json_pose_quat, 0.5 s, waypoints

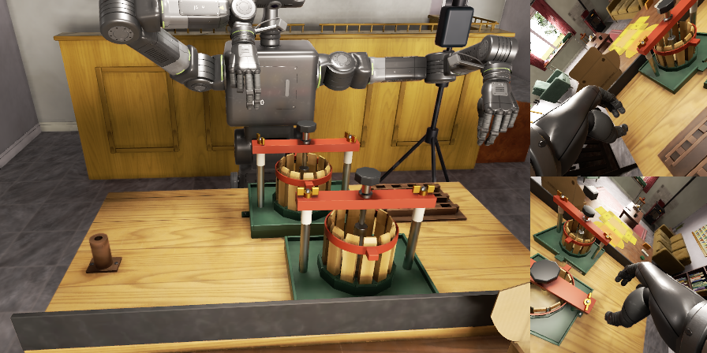R 300 -69 354, 0 0 -100, 100 4 0, 63, tips 15 8 124, 24 86 125, 6 86 125, -10 40 66, -21 39 59. L 418 506 282, 1 0 -100, -96 26 -1, 19, tips 15 -29 125, 24 -64 126, 7 -64 126, -10 -40 66, -21 -39 60. Base. Camera 1340 -110 674, -88 7 -46, 7 100 0
{"right": {"position": [0.300, -0.069, 0.354], "rotation": [0.000, -0.693, -0.721, 0.001], "gripper": 0.063, "thumb": [0.015, 0.008, 0.124], "index": [0.024, 0.086, 0.125], "middle": [0.006, 0.086, 0.125], "ring": [-0.010, 0.040, 0.066], "little": [-0.021, 0.039, 0.059]}, "left": {"position": [0.418, 0.506, 0.282], "rotation": [0.001, -0.607, 0.795, -0.003], "gripper": 0.019, "thumb": [0.015, -0.029, 0.125], "index": [0.024, -0.064, 0.126], "middle": [0.007, -0.064, 0.126], "ring": [-0.010, -0.040, 0.066], "little": [-0.021, -0.039, 0.060]}, "base": [0.000, 0.000, 0.000]}

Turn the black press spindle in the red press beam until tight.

{"done": true}
